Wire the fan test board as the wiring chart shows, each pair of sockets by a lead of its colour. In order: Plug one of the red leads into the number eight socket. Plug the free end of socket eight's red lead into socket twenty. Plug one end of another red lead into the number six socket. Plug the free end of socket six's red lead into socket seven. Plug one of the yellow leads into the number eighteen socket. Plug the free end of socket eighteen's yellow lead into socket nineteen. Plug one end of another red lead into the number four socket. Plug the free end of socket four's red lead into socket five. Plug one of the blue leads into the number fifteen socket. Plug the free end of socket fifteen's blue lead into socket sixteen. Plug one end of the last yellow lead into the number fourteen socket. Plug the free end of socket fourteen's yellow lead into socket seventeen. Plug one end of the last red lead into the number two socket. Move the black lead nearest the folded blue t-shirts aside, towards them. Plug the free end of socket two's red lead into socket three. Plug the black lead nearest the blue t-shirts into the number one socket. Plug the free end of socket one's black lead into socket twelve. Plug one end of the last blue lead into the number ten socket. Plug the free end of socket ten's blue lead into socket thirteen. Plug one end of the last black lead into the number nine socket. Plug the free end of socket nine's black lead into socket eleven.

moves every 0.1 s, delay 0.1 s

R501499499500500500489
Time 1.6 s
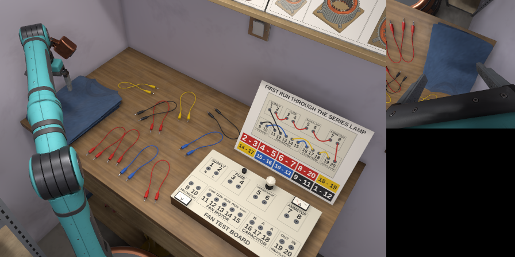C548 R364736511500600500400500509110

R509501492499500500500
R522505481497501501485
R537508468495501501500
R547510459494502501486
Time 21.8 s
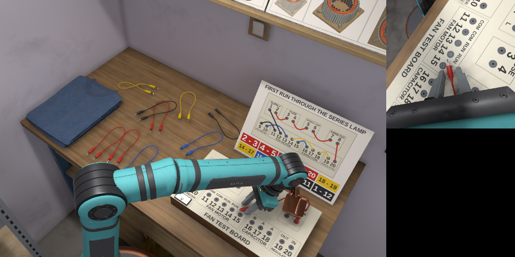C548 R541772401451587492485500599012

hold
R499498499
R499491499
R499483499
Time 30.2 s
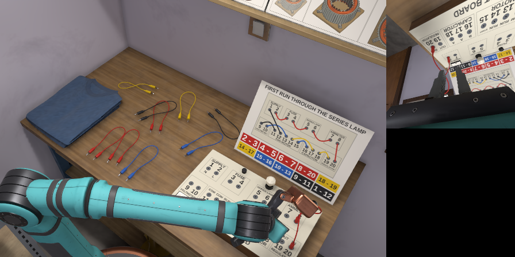C548 R553737375540583538432500573024

R440508542490494510500
R439511541490494509500
R438513540490494509500
R437513539490494510500
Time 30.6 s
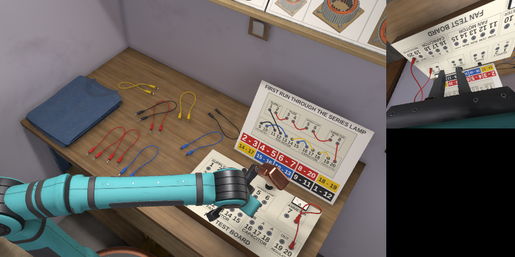C548 R533740390528591529427501568024

R438514539490495510503
R438515539490495510500
R438514539490494509500
R438515539490494509500
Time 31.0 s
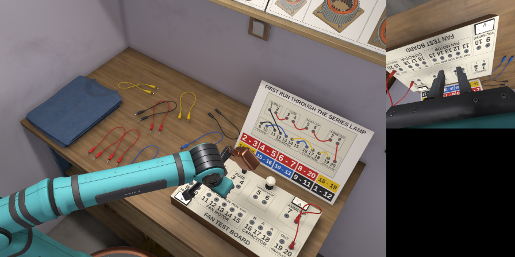C548 R516744402518596520424501565027

R438515538490494509500
R438515538490494509500
R438515538490494509500
R438515539490495509500
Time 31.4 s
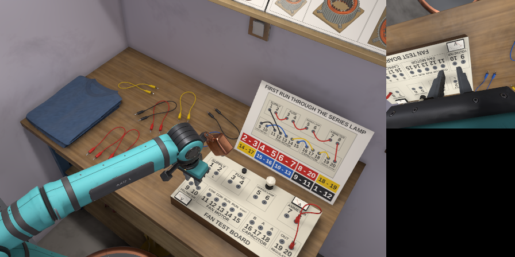C548 R493749417507599508419501559027

R439515538489495509500
R438516538489495509500
R438516538489494509500
R438516538489494509500
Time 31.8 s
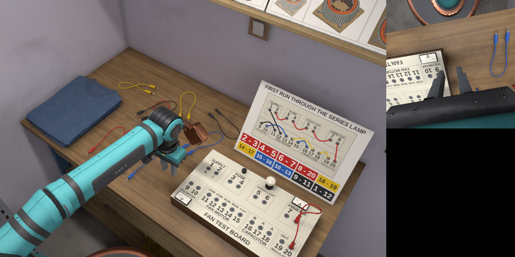C548 R473754430498600495416501554027

R438515538488494508500
R439516538488495508500
R438516538488495508500
R438517538488495508500
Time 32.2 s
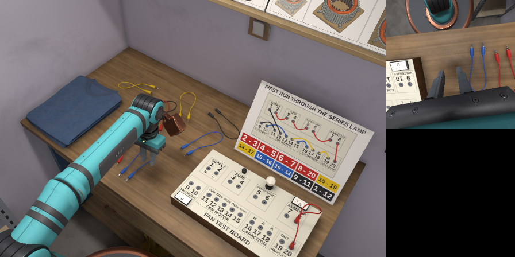C548 R456759441492598482413502549027

R439517538488495508500
R439518538488495508500
R441519536488495508500
R444521534488495507500
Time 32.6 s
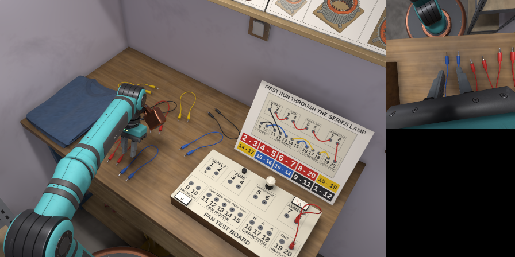C548 R434765455486593466410501543027

R451523530490496506500
R461526524492497505500
R472524516
R484517509
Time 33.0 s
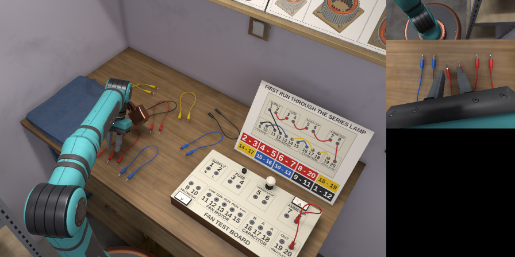C548 R419773465482588455407501538027

hold
R498502501500500501500
R499500500
hold
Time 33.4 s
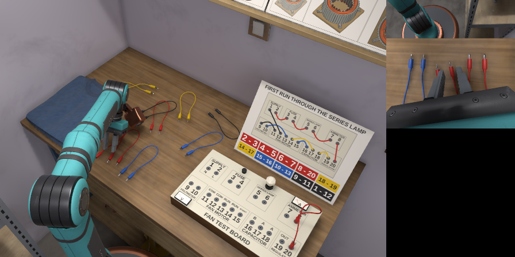C548 R416776467481587454407500538027

hold
R500499499
hold
R501499499
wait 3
R500508499
R500517498
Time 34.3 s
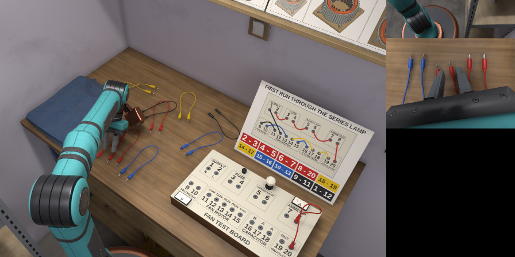C548 R416776467481587454407500538027

R501522498
R501521498
R501518499
R500514499
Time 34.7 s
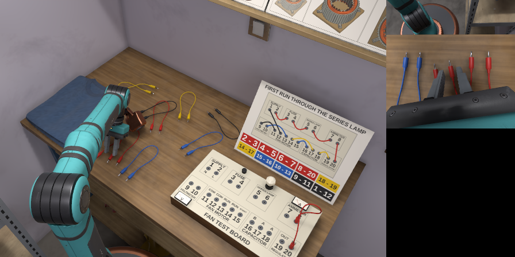C548 R416782467481587454407500538027

R500509499
hold
hold
hold
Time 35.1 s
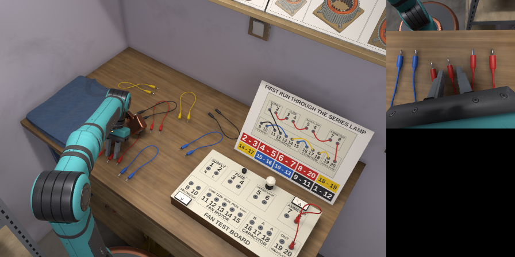C548 R417786467481587454407500538027

R500499499500500500473
hold
hold
hold
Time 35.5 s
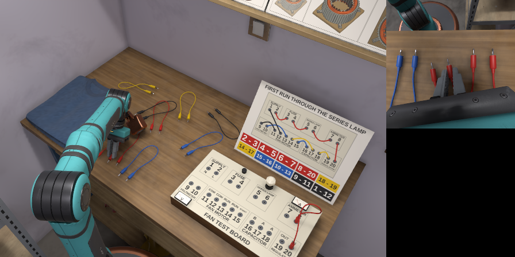C548 R417786467481587454407500538011

R500493500
R500484500501500500500
R499472500503500499500
R498463499506500498500
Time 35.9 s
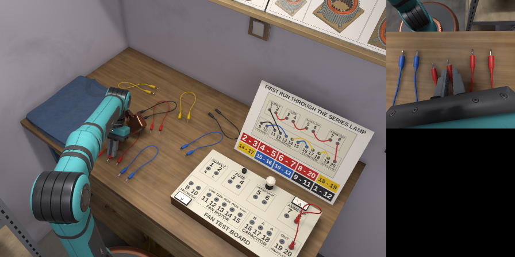C548 R417784467481587454407500538010

R493454499510500496500
R487447499512500495500
R479443498514500494500
R474442498515500494500
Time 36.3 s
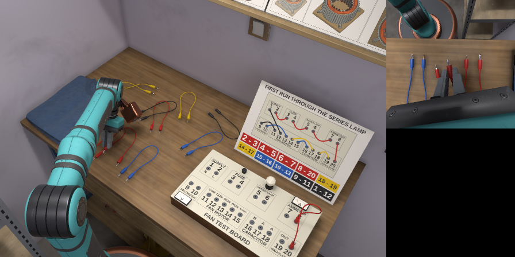C548 R413766467487593466407500538010

R469443497515500495500
R467444496515500495500
R465444496515500495500
R464444496515500495500
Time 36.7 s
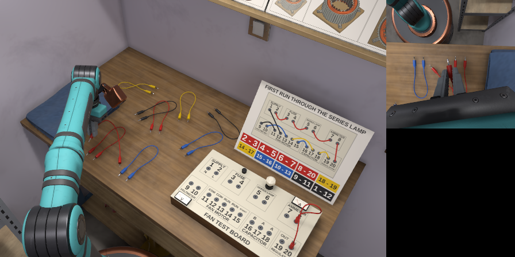C548 R402748467494598483407501538010

R466447496514500495500
R468451496513500496500
R476462497510500497500
R485476498
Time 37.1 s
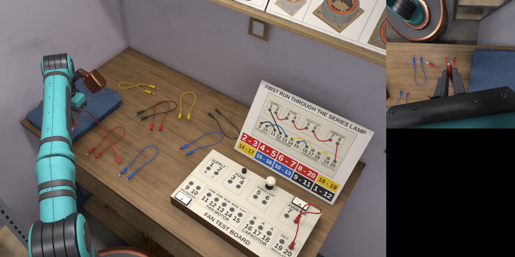C548 R392731466500600498407501538010

R494490499503500500500
hold
hold
hold
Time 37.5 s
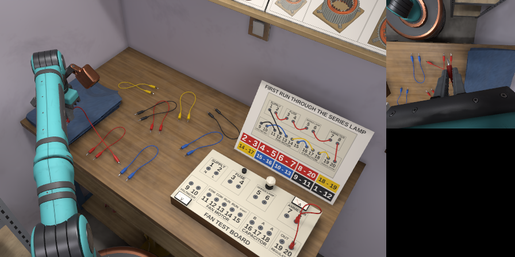C548 R390729466500600500407500538010

hold
R500479499501501499500
R501458499503502499500
R502440499504504498500
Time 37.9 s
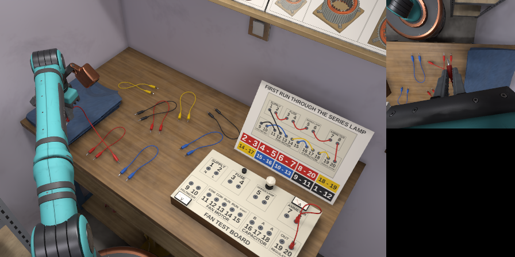C548 R390726466500600501408500538010

R505433498504504498500
R513433494504505498500
R523438489504504498500
R538452481505504498500
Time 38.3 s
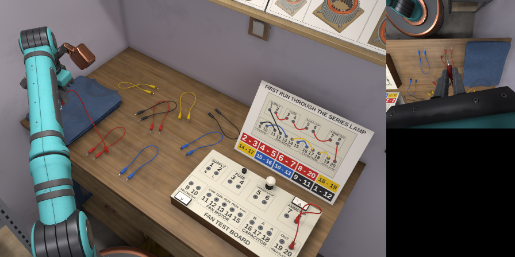C548 R393702465503600506410500543010

R551467476505504497500
R559482472505505497500
R563492470504505497500
R565497469504505497500
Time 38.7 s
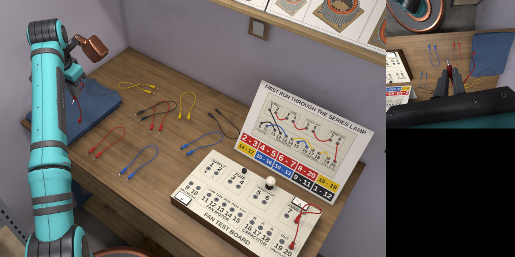C548 R408694458505599511412499547010

R566499469504505497500
R565499469505505496500
R565499469505505496500
R563499469504504496500
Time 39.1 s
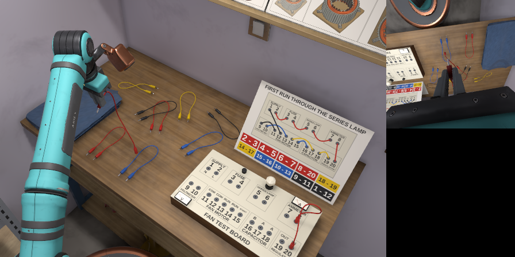C548 R432694446508598516415499552010

R562499471504504496500
R560500472504504496500
R558500473504504496500
R557499473504504496500
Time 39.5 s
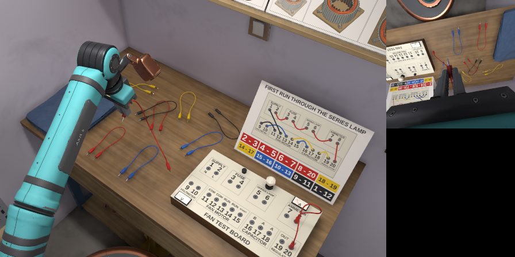C548 R452694437512597520417499556010

R557499473503504496500
R558500473503505496500
R558500473503505496500
R558500473503504496500
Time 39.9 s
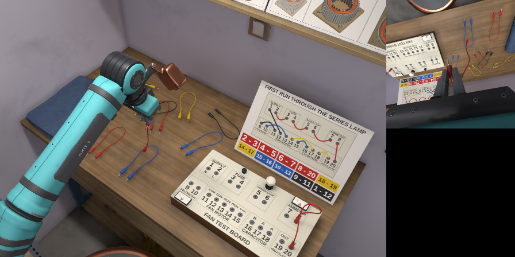C548 R468694429515596523419499559010

R560500472503504496500
R562500472503504496500
R564503471503505496500
R564507471503505496500
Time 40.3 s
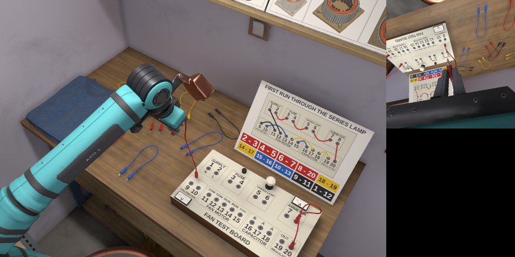C548 R488694420520594526422499563010

R562518474504505495500
R558531478505505494500
R549545484507505493500
R541554490508505492500
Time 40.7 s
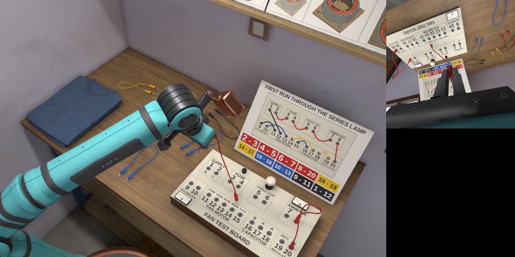C548 R510702411527591531426499567010

R537559494508505492500
R538560496508505491500
R542558497508505491500
R546555497508505491500
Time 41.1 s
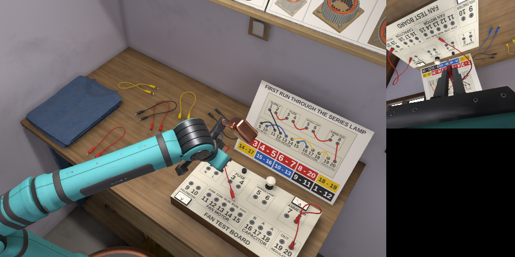C548 R520719410536586536429500571010

R549552497508505492500
R551550496508505492500
R552549496508505491500
R553549496508505491500
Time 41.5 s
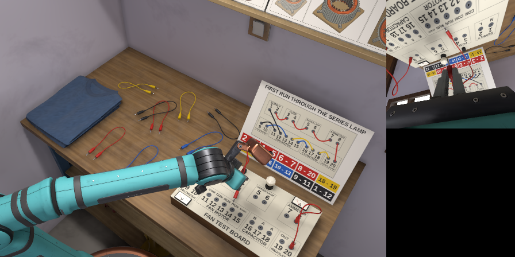C548 R539738409547578542434499575010

R550548497507505491500
R547547498506505492500
R538543499505504493500
R529538501504503494500
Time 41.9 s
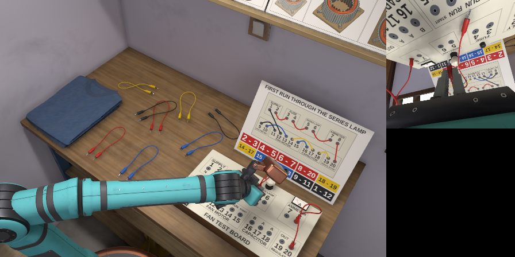C548 R553752408555571545437500578010

R519532502503502496500
R512527503
R507518502
hold
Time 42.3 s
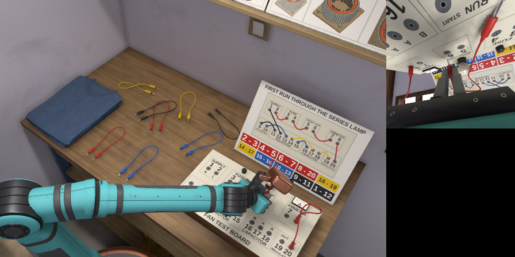C548 R560764409559567546439500579010

hold
hold
R499499500
hold
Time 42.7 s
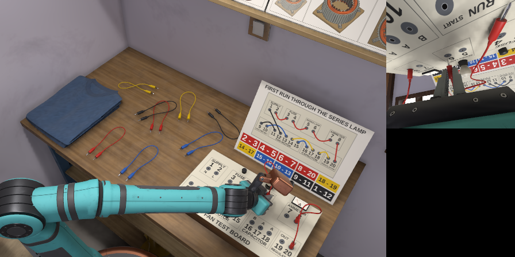C548 R560765409559567546439500579010

hold
hold
R498499499
hold
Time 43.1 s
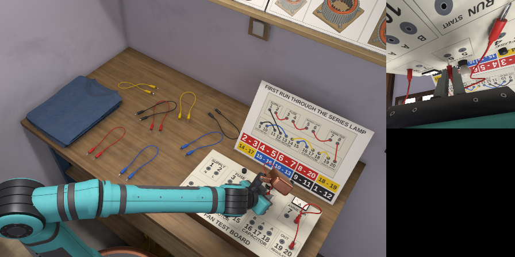C548 R560765410559567546439500579010

hold
hold
R499498500500500500505
R499500500
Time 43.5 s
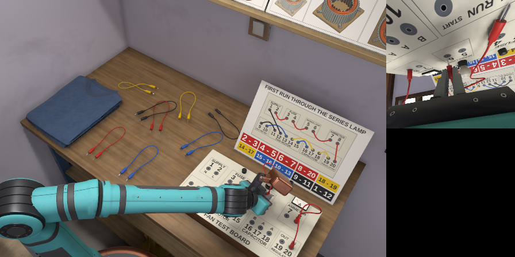C548 R560765410559567546439500579010

R500502500
R500505499
R500506499
R498505498
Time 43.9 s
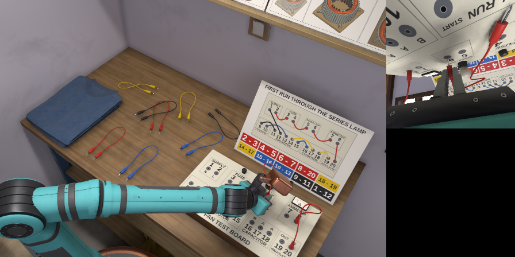C548 R560766410559567546439500579011

R496503497
R495501496
R494500495
R494501495
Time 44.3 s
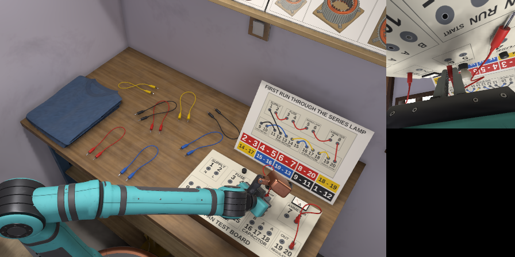C548 R559767409559566546439500579011

R495504496
R497506497
R498508499
R499508500
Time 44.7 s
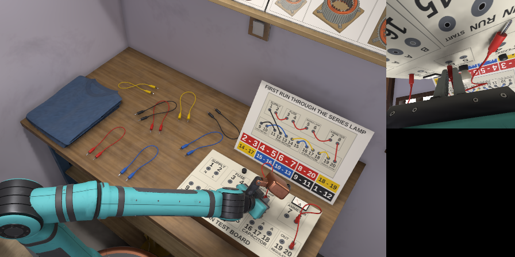C548 R559769408559566546439500579011

R500507500
R500509500
hold
R500507500
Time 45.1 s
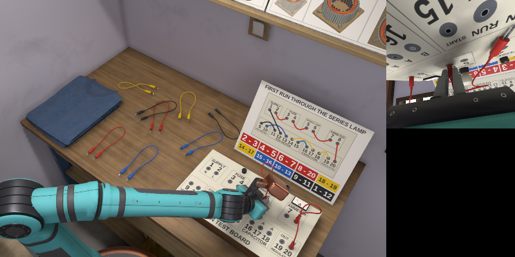C548 R559770408559566546439500579011

hold
hold
hold
R500499499500500500500
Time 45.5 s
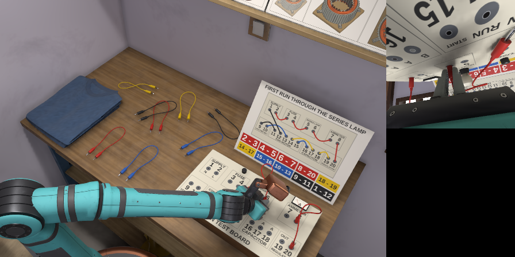C548 R559770408559566546439500579011

hold
hold
hold
R499499499
hold
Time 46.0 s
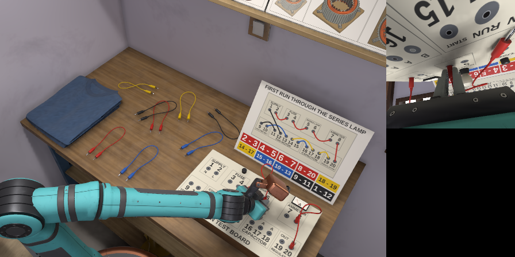C548 R559770408559566546439500579011

hold
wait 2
R499499499500500500510
hold
hold
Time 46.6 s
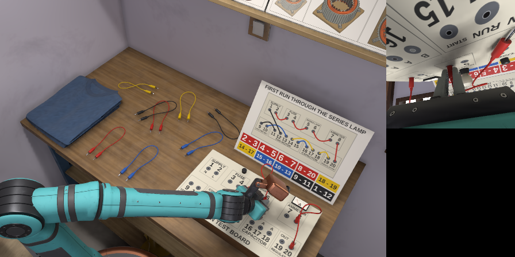C548 R559770408559566546439500579021

hold
R498494498
R494485495500500501500
R490476493498500503500
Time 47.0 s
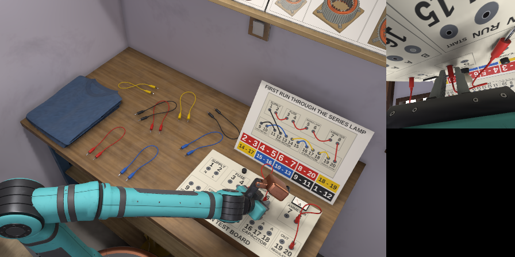C548 R558769408559566546439500579021

R488469493494501508500
R489467494490503513503
R491467495487505517500
R492467496486505519500
